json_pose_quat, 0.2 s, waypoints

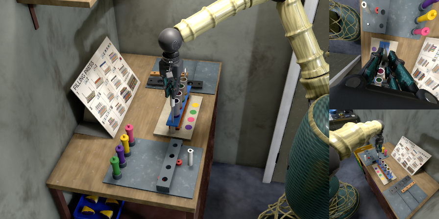R 683 -89 251, -1 1 -100, 99 -13 -1, 16. Camera 405 997 1140, 21 -72 -66, -97 -25 -3
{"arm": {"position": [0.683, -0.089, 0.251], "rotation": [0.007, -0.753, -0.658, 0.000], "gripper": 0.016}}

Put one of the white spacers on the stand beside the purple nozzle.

{"arm": {"position": [0.683, -0.089, 0.225], "gripper": 0.011}}
